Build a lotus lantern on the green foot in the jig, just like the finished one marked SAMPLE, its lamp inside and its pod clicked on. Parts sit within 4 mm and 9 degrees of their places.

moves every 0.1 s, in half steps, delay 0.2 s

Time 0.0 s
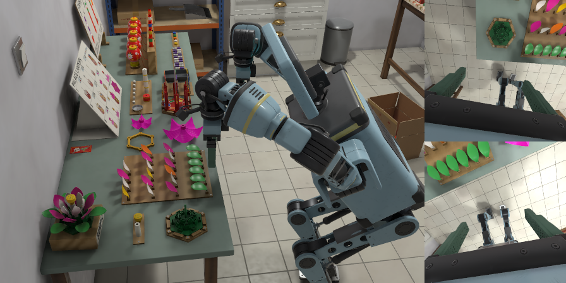C536 R526707602501600500503500600110e544683670 L501698505501600500502500600110e565671473

hold
R500498500 L500498500
R502490501e491504496 L502490501e503488503
R502480501e486504492 L502480501e507476504
R502474499e487494493 L502472501e507468504
R500468500e495482495 L500466500e507462506
R500460500e502468494 L500458500e506456508
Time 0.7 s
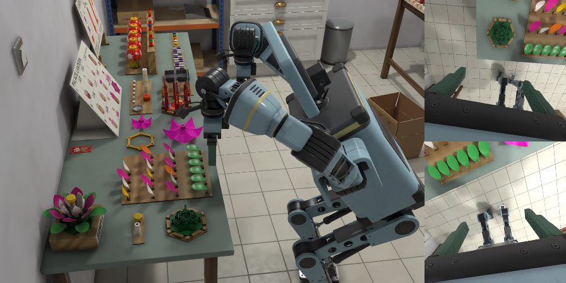C536 R527704602501600500503500600110e542683668 L501695505501600500502500600110e566667474

R500452500e507458496 L502452501499500502500e508452508
R502444501499500502500e510452494 L502446501e505452512
R502448501e510454494 L501448498e503456511
R500456500e509456496 L500456500e500462506
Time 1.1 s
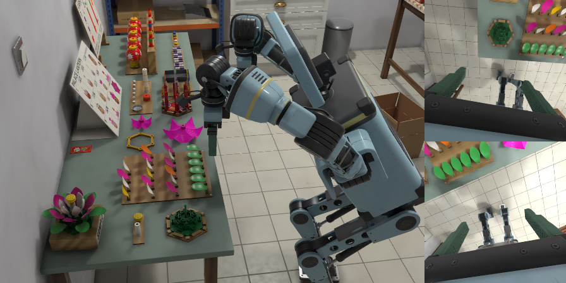C536 R527696602501600500503500600110e543677667 L501687505500600500502500600110e567659475

R498462499e507460496 L498462499e498466501
R498460499e507458496 L498460499e496468501
R500460500e509458498 L500460500e498468501
R500462500e507460498 L500462500e498468501
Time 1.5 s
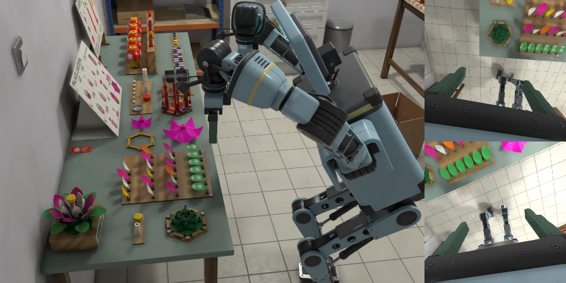C536 R527686602500600499503501600110e545668667 L501677505500600500502500600110e567651477

R500460500e507460498 L500460500e496468501
R500460500e507458498 L500460500e496468501
R500460500e507460498 L500460500e496468499
R500458500e507458498 L500456500e496468501
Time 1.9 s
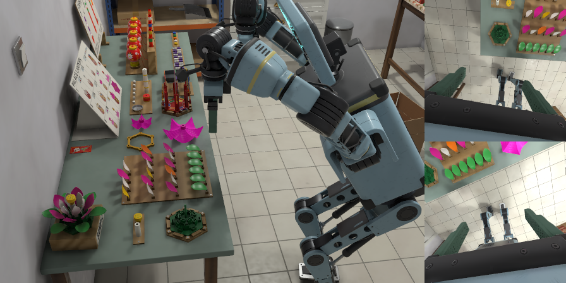C536 R527676602500600499503501600110e547657666 L501667505500600500502500600110e566642477

R500456500e509456498 L500458500e496466501
R500456500e507456498 L500458500e498466501
R500454500e507456496 L500454500e496466501
R500454500e507454496 L502452501e495466503
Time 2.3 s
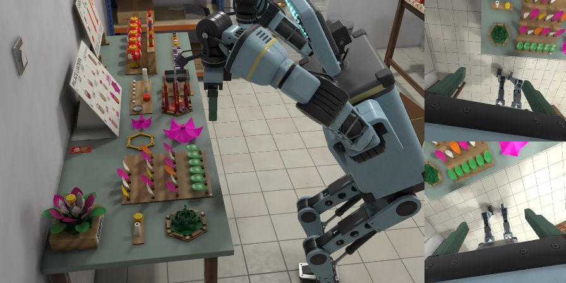C536 R527667602500600499503501600110e549648666 L501658505500600500502500600110e565635478

R502458501e509456498 L502456501e498466499
R502458501e509456498 L500458500e498466499
R500456500e509456498 L500456500499500502500e498466499
R500456500e509456496 L506448502e502462499
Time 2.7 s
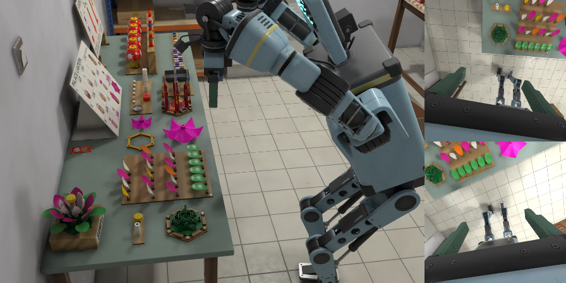C536 R527657602500600499503501600110e550638665 L502648505500600500502500600110e564627478

R502452501501500502500e509454496 L517428498500500506500e515448500
R502452499e512452495 L525412498501500511500e529438499
R502458499e509458496 L529412499501500511500e533436499
R500458500e511458497 L535408499501500513500e540432498
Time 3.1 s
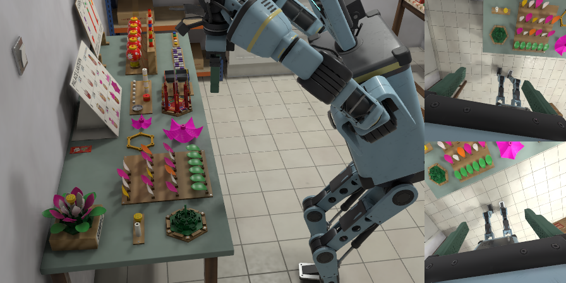C536 R527647602499600500503500600110e553628664 L504634505497600500502500600110e568616478

R498456499e514456495 L540400498501500513500e546430498
R500460500e516458496 L546398498500500515500e550430497
R500468500e515462498 L546408500500500515500e550434497
R498478501499500498500e515468498 L539426500499500512500e545444493
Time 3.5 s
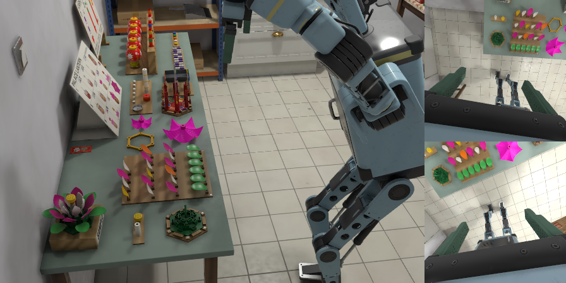C536 R527638601499600500503500600110e555619663 L512613505487599501502499600110e577602478

R496488501e511478497 L529448499500500508500e532460496
R494496500501500498500 L515472500e519480499
R494506500
R498496499500500500500
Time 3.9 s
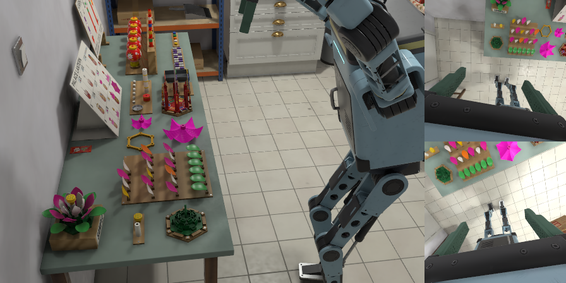C536 R527634602500600499503501600110e558614663 L520599505479598501502500600110e584593477

hold
hold
hold
R508518519500506500489e511496528
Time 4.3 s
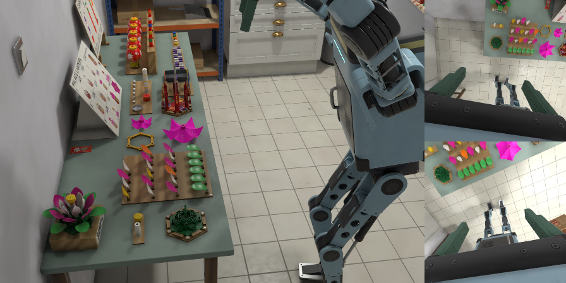C536 R526634602501600500503500600110e557614662 L519599505480598501502500600110e584593477

R515540539500512500478e524492556
R521552555499514502500e540486575
R523556560499516502482e548484577
R526564565500520500500e542504577
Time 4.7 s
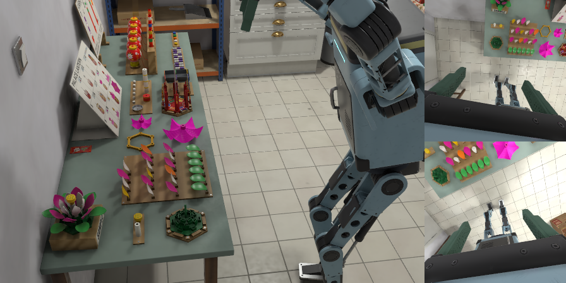C536 R528639605501600500507500600095e560614668 L519599504480598501502500600110e584593477

R527572569500522500489e535528580
R528574576500522500500e537536580
R529576578500522500490
R532578581500522500500
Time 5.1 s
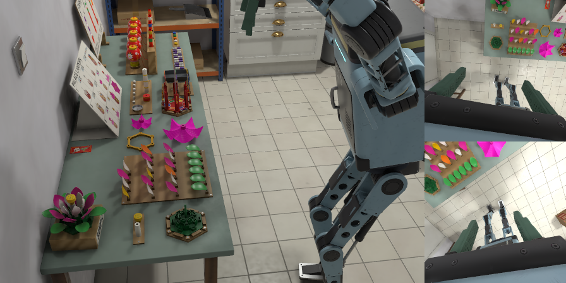C536 R534655621500600500523500597066e571617690 L519599505480598501502500600110e584593477

R532578581500522500500
R531580579500524500500
R529580578500524500500
R530576576500522500500e566548557
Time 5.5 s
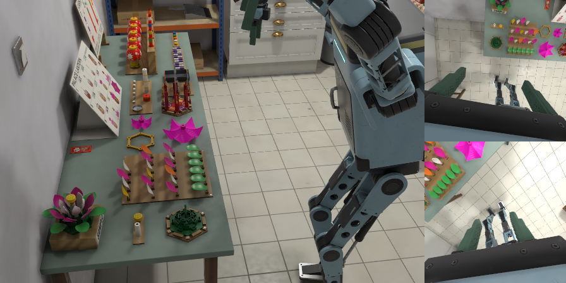C536 R540670636500600500537500593056e578625702 L520599505479598501502500600110e584593477

R529572572500520500500
R526566567502518501500
R523564562502518501500
R521556555500516500500
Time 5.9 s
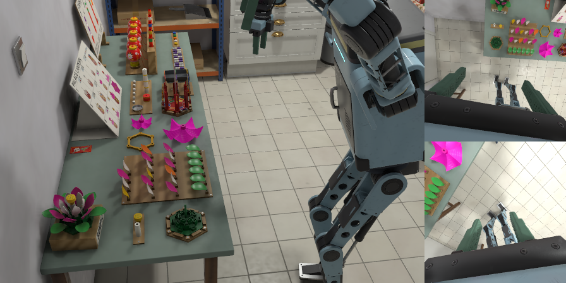C536 R546686653500600499552501586056e592637715 L520598505479598501502500600110e585593477

R517546546500514500500
R512526526
hold
hold
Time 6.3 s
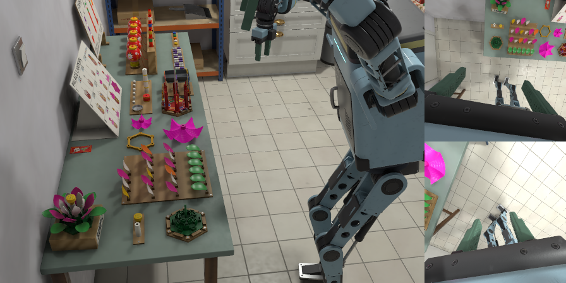C536 R551699665500600500562500579056e603646721 L520599505480598501502500600110e584593477

hold
hold
hold
B502500503
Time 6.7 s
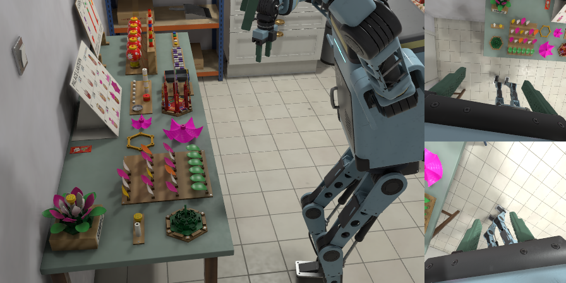C536 R551700666500600500562500578056e604647721 L520599505480598501502500600110e584593477

B509502513
B519504526
B529506540
B538508552
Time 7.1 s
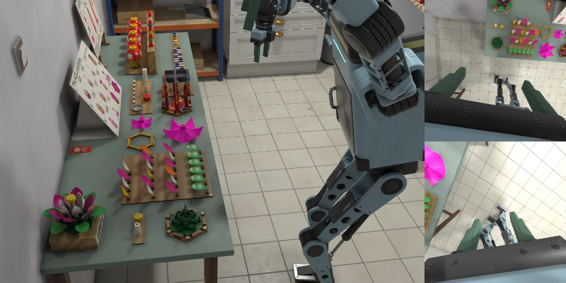C536 R548700663499600500560501580056e601647721 L520598502479598500500500600110e585593476

B545511562
B549512569
B552513573
B553513574
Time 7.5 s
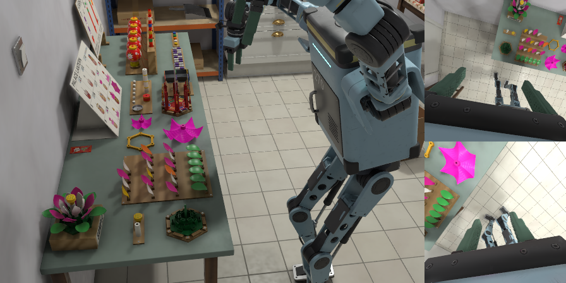C536 R513700641499600500544500590056e553647706 L516599477480598496481500598110e585593463

B552513573
B549512570
B545511564
B538509554
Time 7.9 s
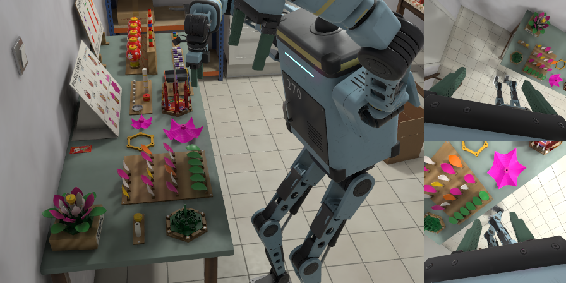C536 R483700611500600500526500597056e515647687 L517599451481598492462500593110e588593453

B530507543
B521505530
B512502516
hold
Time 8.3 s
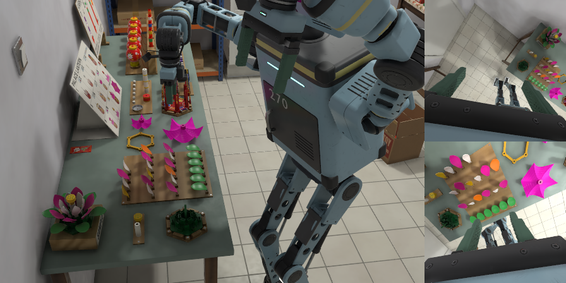C536 R464700584500600500511500599056e482647662 L523599431482598490449500586110e593593443

hold
hold
R500500500
hold
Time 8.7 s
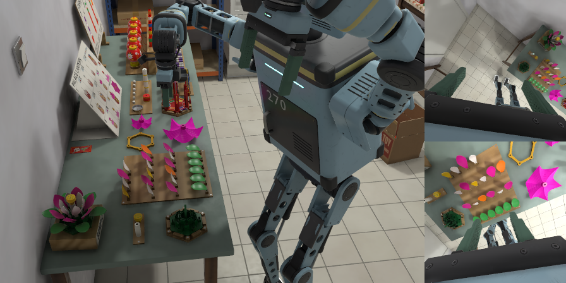C536 R463700582499600500510500600056e476647657 L524598430482598489447500585110e593593442

hold
hold
hold
hold
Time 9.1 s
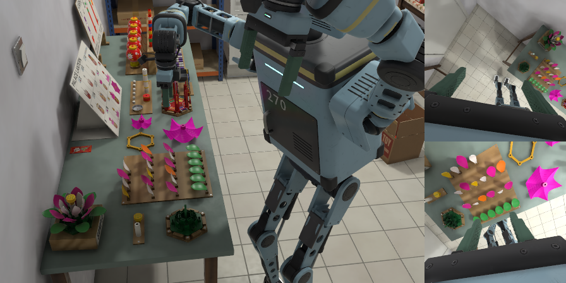C536 R462700582500600500509500600056e477647657 L524599429483598489447500585110e593593442

hold
R510530511500504500500 L501500498
R521564524500510500500 L501500496
R528588534500520500500 L501500496
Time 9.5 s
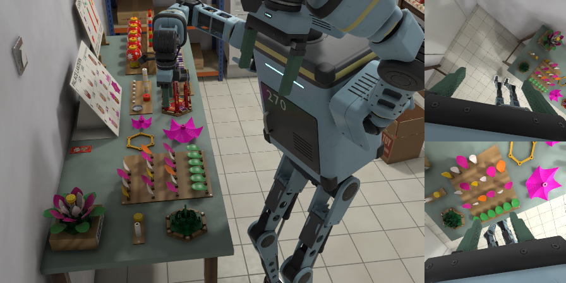C536 R463702582499600500511500599056e477648658 L524599429482598489447500585110e593593442

R531598539500528500500 L502500494
R535604540501532498500 L502500492
R535604540499534498500 L502500492
R535604540498534499500 L502500494
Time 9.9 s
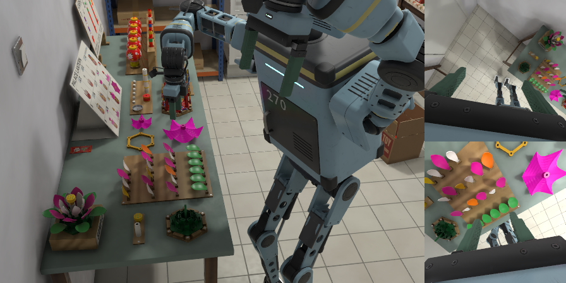C536 R469720589500600500526500597056e482653663 L524599428482598489447500585110e593593442

R533604540500532500500 L502500494
R532600537500530500500 L502500494
R530594535500526500500 L500500492
R522576526500518500500 L500500494
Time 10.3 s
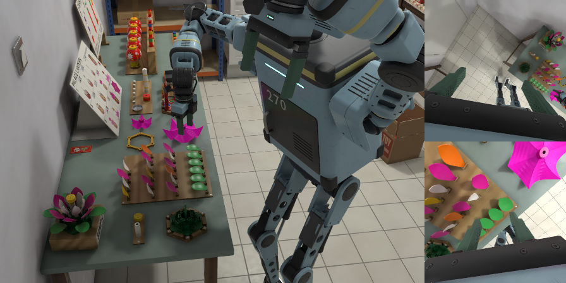C536 R476743598501600500549499587056e487658668 L525599427482598489447500585110e594593441

R514554516498508499500 L501500496
R506528508
R503510503500500500500
R500500500
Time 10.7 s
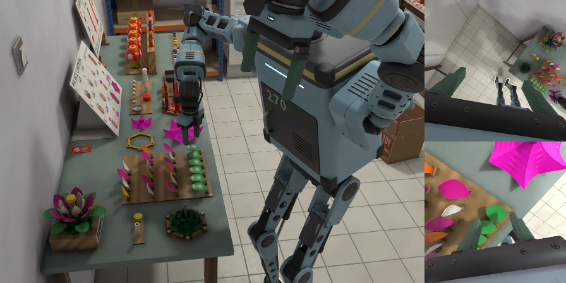C536 R481757603501600500558500581056e487661668 L525599426483598489447500585110e593593441

hold
hold
hold
R500516500
R500530500501502498500
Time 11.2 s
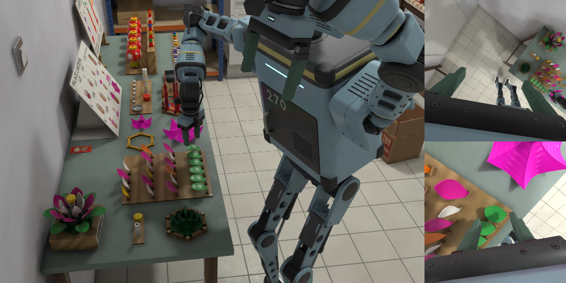C536 R481758603501600500558499581056e487661668 L525599426482598489447500585110e594593441

R502540501
R500540500
R502534501e490516489
R500526500498500499460
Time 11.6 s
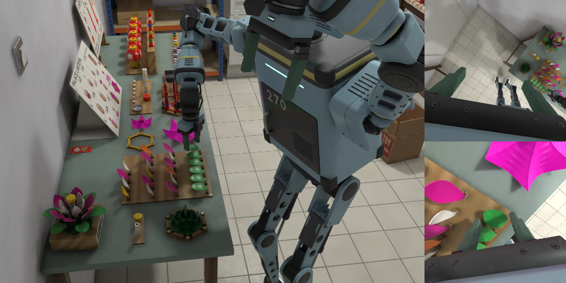C536 R481764603502600500559499581056e484663665 L525599426483598489447500585110e594593441

R502514501498500499460
R501504498499500502460
R501502498500500500490
R501498498500500500490
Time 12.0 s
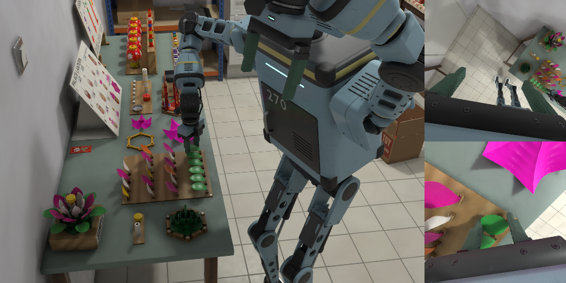C536 R481769603502600500559499581045e482665663 L525599426482598489447500585110e594593441

R501486498500500500490
R499466498
R495436488
R491416473
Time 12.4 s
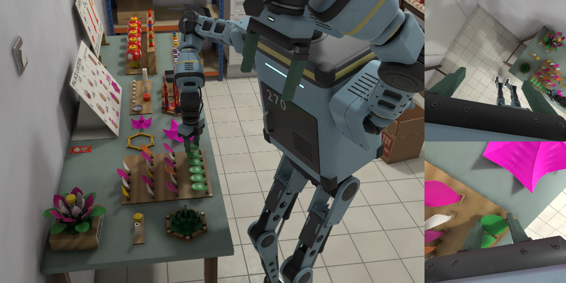C536 R481765603502600500559499581044e484664664 L525599426483598489447500585110e594593441

R483428438500500500500
R474454402
R470478380499500502500e412512402
R467494375e414512386
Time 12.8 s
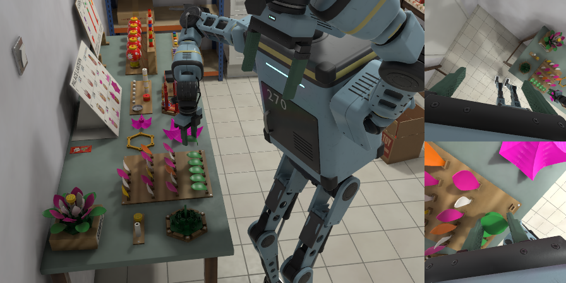C536 R478752594502600500559499581044e483662665 L525598426482598489447500585110e594593441

R469502376e426514381
R471504376498500501500e440516381
R471504374
R469504374498500501500
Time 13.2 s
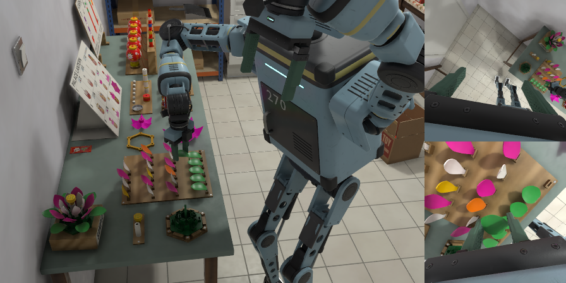C536 R471751567501600500559500581044e466665641 L525599426483598489447500585110e593593441

R469504374498500501500
R471506376
R471506376498500501500
R470508378497500503500
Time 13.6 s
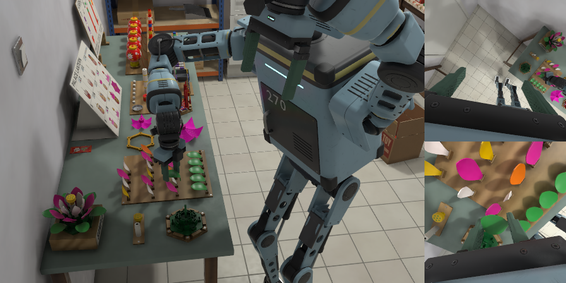C536 R465752540500600498559501581044e458668615 L525599426483598489447500585110e593593441

R469514382
R472526393e522518394
R482538429
R489542464
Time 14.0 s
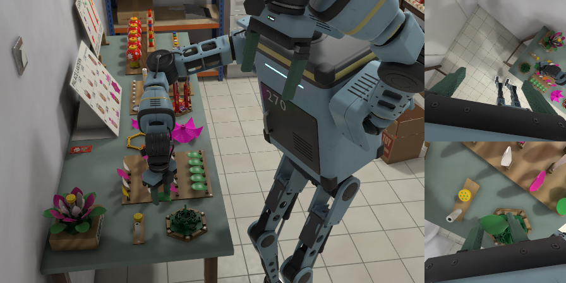C536 R459754514499600498559502581044e458672591 L525599426483598489447500585110e593593441

R495530488
hold
R498500501
hold
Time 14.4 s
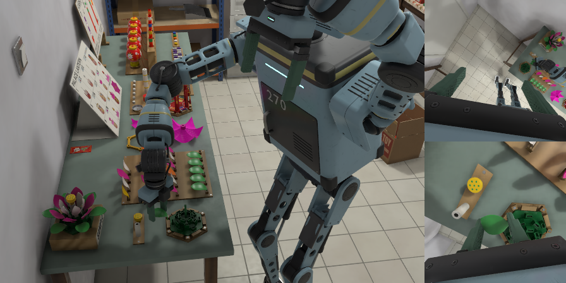C536 R457761506499600497559503581044e462677579 L525599426483598489447500585110e594593441

R501502502
R515508504
R528512505499500502500
R522512504
R508510502
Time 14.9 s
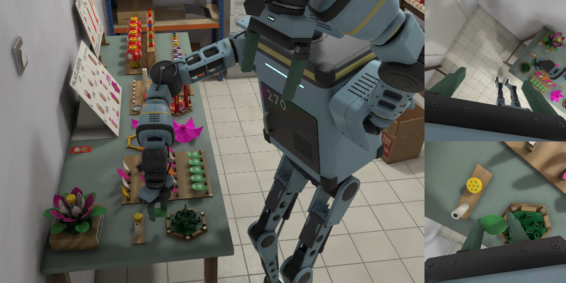C536 R458762507499600497559503581044e462677579 L525599426482598489447500585110e594593441

R500510500
R500510500
R500508500
hold
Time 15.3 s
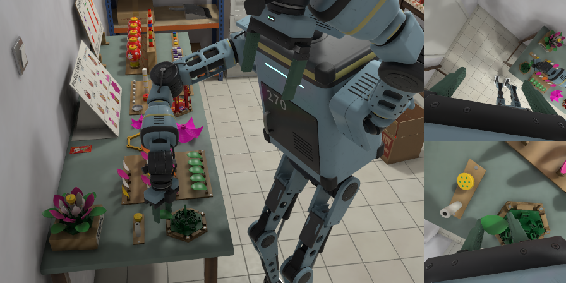C536 R461764507498600497559504581044e463679579 L525599426482598489447500585110e594593441

hold
hold
R500504500
R500508500500500500510
R500508500
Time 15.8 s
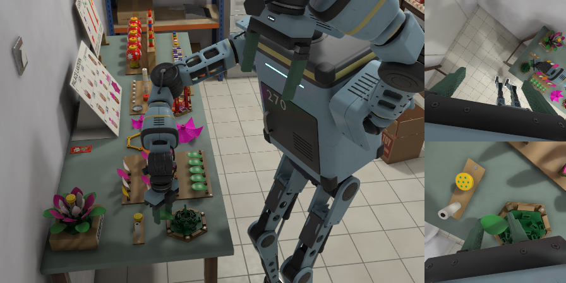C536 R461765507498600497559504581044e463679579 L525599426482598489447500585110e594593441

hold
hold
R500494500
R501464504
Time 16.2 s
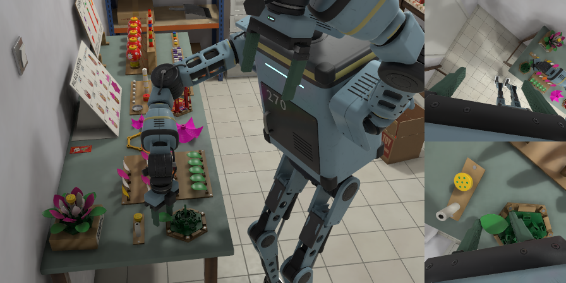C536 R461766507498600497559504581054e463680579 L525599426482598489447500585110e594593441

R504432516
R513424551
R526438590502500499500 L500500500
R529466615
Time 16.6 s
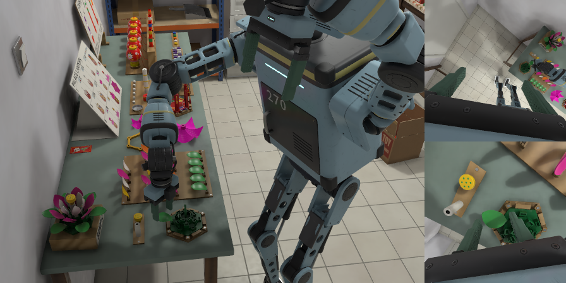C536 R461759508498600497559504581054e461675582 L525599426482598489447500585110e594593441

R531492626503500497500
R534508631
R534510629e509490614
R534510629503500497500e518488612
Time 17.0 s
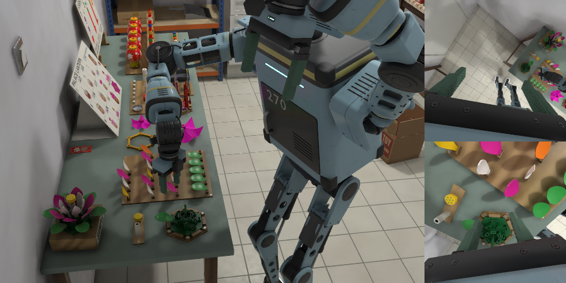C536 R468751534498600498559503581054e457669610 L525599426482598489447500585110e593593441

R532510629e529490615
R534510631
R534512629502500499500
R531518624503500497500
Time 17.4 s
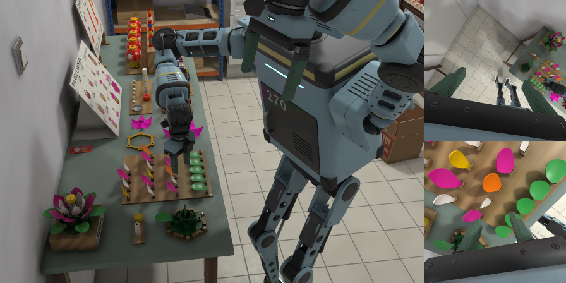C536 R474752558500600499559501581054e461667629 L525599426482598489447500585110e593593441

R528526613
R523536585502500499500
R515540552
R505528522
